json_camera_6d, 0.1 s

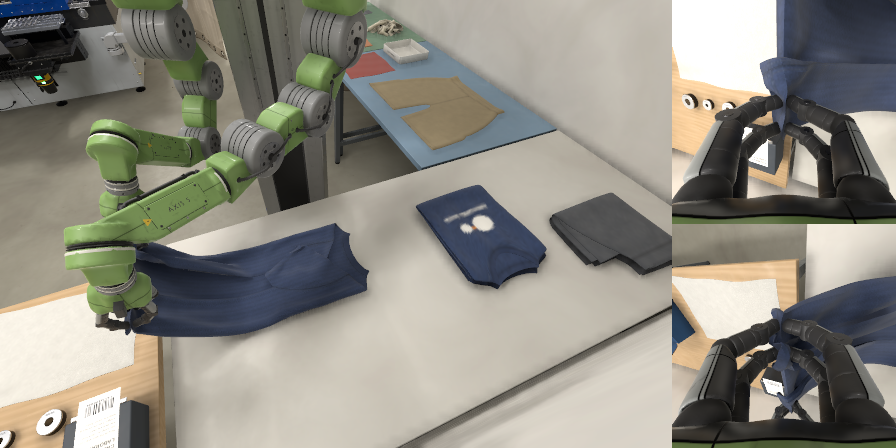R -493 43 738, -22 80 56, 91 -4 42, 0, tips 18 -10 145, 18 6 143, -18 7 144, -18 -10 145. L -419 186 620, -32 61 73, 88 -10 47, 1, tips 18 9 144, 18 -8 144, -18 -10 145, -18 8 144. Base. Camera 817, -1 -63 -78
{"right": {"position": [-0.493, 0.043, 0.738], "rotation": [-0.359, -0.602, 0.714, 0.906, -0.041, 0.421], "gripper": 0.000, "thumb": [0.018, -0.010, 0.145], "index": [0.018, 0.006, 0.143], "middle": [-0.018, 0.007, 0.144], "ring": [-0.018, -0.010, 0.145]}, "left": {"position": [-0.419, 0.186, 0.620], "rotation": [-0.363, -0.785, 0.502, 0.876, -0.105, 0.470], "gripper": 0.001, "thumb": [0.018, 0.009, 0.144], "index": [0.018, -0.008, 0.144], "middle": [-0.018, -0.010, 0.145], "ring": [-0.018, 0.008, 0.144]}, "base": [0.000, 0.000, 0.000]}

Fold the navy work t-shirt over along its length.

{"right": {"position": [-0.493, 0.026, 0.718], "rotation": [-0.358, -0.602, 0.714, 0.906, -0.040, 0.421], "gripper": 0.000, "thumb": [0.019, 0.013, 0.131], "index": [0.018, -0.025, 0.123], "middle": [-0.018, -0.025, 0.123], "ring": [-0.018, 0.024, 0.122]}, "left": {"position": [-0.418, 0.170, 0.600], "rotation": [-0.363, -0.785, 0.502, 0.876, -0.104, 0.471], "gripper": 0.000, "thumb": [0.018, -0.014, 0.131], "index": [0.018, 0.025, 0.123], "middle": [-0.018, 0.025, 0.122], "ring": [-0.018, -0.025, 0.122]}, "base": [0.000, 0.000, 0.000]}
